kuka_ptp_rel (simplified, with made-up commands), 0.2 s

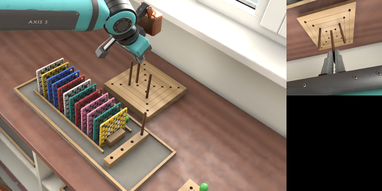R joints 28 -4 106 12 50 -24, 659 -274 971, 49 -8 -87, 16 99 0, 6. Camera -34 -667 1593, 64 33 -70, 55 -83 11

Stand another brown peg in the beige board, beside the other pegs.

PTP_REL {A1 -2.58, A2 3.13, A3 -3.23, A4 -1.61, A5 -0.37, A6 3.29}
GRIP(0.4)
